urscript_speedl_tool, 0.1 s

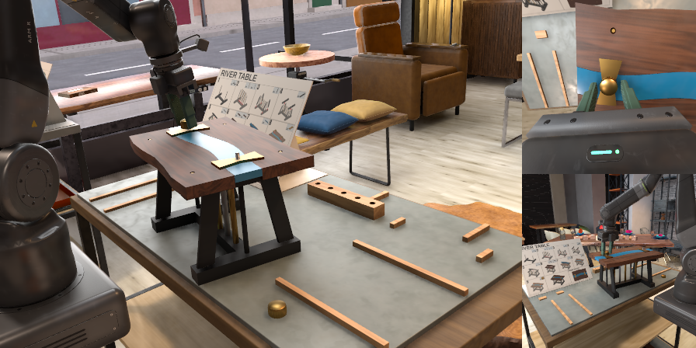R -188 283 1131, 14 98 11, 61 0 -79, 40. Base. Camera 532, -3 35 94, 100 8 0

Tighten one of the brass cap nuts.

speedl(in_tool([0.009, -0.006, 0.006, -0.04, -0.50, -0.01]), a=5)
rq_move(163)
set_base([0.000, 0.000, 0.00])
